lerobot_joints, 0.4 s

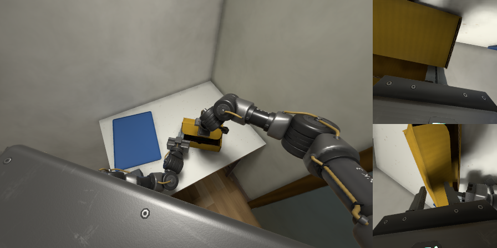R joints 65 -1 -92 74 -56 -39 51, 548 83 168, 37 24 -90, -91 -11 -40, 44. L joints 11 12 -67 68 63 -13 32, 538 180 90, 98 12 -18, -12 99 1, 2. Torso joints 922. Base. Head 18 56. Camera 117 22 826, 53 17 -83, 30 -95 0
{"right_j1.pos": 64.6, "right_j2.pos": -1.1, "right_j3.pos": -91.9, "right_j4.pos": 73.8, "right_j5.pos": -55.9, "right_j6.pos": -38.8, "right_j7.pos": 51.0, "right_grip.pos": 40, "left_j1.pos": 10.8, "left_j2.pos": 12.3, "left_j3.pos": -67.3, "left_j4.pos": 68.2, "left_j5.pos": 63.5, "left_j6.pos": -13.3, "left_j7.pos": 32.4, "left_grip.pos": 2, "t1.pos": 922.0, "forward.pos": 0.0, "left.pos": 0.0, "turn_left.pos": 0.0, "pan.pos": 17.7, "tilt.pos": 56.0}

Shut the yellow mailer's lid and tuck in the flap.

{"right_j1.pos": 63.7, "right_j2.pos": -1.4, "right_j3.pos": -93.1, "right_j4.pos": 70.8, "right_j5.pos": -52.3, "right_j6.pos": -37.7, "right_j7.pos": 47.8, "right_grip.pos": 22, "left_j1.pos": 10.9, "left_j2.pos": 12.2, "left_j3.pos": -67.2, "left_j4.pos": 68.1, "left_j5.pos": 63.6, "left_j6.pos": -13.4, "left_j7.pos": 32.1, "left_grip.pos": 0, "t1.pos": 921.9, "forward.pos": 0.0, "left.pos": 0.0, "turn_left.pos": 0.0, "pan.pos": 17.5, "tilt.pos": 56.0}
